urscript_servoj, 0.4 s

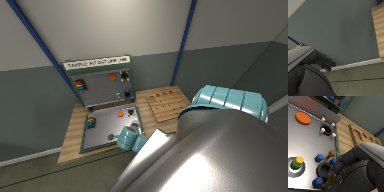R joints -14 2 -26 127 -43 -105 77, 285 -213 56, 2 3 -100, 43 -90 -2, 6, tips 15 36 124, 24 57 125, 6 56 125. L joints 11 65 -5 144 49 -88 49, 361 302 255, 0 0 -100, -100 0 0, 96, tips 15 12 123, 21 -106 124, 4 -106 125. Torso joints 436. Base. Head -50 46. Camera 83 -62 633, 45 -53 -72, -76 -65 0
servoj([-0.2378, 0.0357, -0.4473, 2.2114, -0.7480, -1.8245, 1.3393]) # right
rq_move(239) # right
set_thumb([0.015, 0.036, 0.124]) # right
set_index([0.024, 0.057, 0.125]) # right
set_middle([0.006, 0.056, 0.125]) # right
servoj([0.1877, 1.1390, -0.0882, 2.5122, 0.8494, -1.5426, 0.8573]) # left
rq_move(0) # left
set_thumb([0.015, 0.012, 0.123]) # left
set_index([0.021, -0.106, 0.124]) # left
set_middle([0.004, -0.106, 0.125]) # left
set_torso([0.436])
set_base([0.000, 0.000, 0.0000])
set_head([-0.8692, 0.8036])

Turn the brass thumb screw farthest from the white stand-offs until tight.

servoj([-0.2338, 0.0339, -0.4491, 2.2098, -0.7480, -1.8234, 1.3380]) # right
rq_move(234) # right
set_thumb([0.015, 0.034, 0.124]) # right
set_index([0.024, 0.059, 0.125]) # right
set_middle([0.006, 0.057, 0.125]) # right
servoj([0.1868, 1.1389, -0.0881, 2.5103, 0.8496, -1.5410, 0.8560]) # left
set_base([0.000, 0.000, 0.0004])
